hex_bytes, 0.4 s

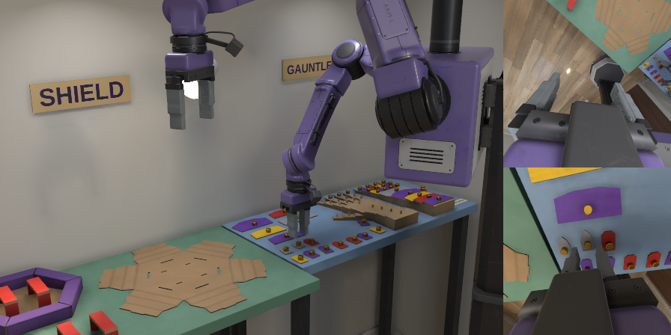R 120 641 1530, 0 100 0, 79 0 61, 30. L -115 220 1090, 0 100 0, 44 0 90, 94. Base. Camera 687, 0 28 96, 100 2 0

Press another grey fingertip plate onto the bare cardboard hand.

7FC7FC97E800800800AD0800800800800800800000800800800
